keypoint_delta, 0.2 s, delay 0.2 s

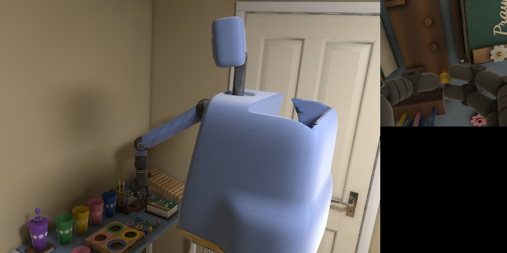R -248 968 1825, 0 100 -1, 72 0 -69, 7, tips 0 -17 158, 15 16 160, -15 10 159. Base. Camera 1034, 2 26 97, 100 -6 0

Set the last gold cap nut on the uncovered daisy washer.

R541461490499500479505500520t500501499i500497499m500499500 B500500500
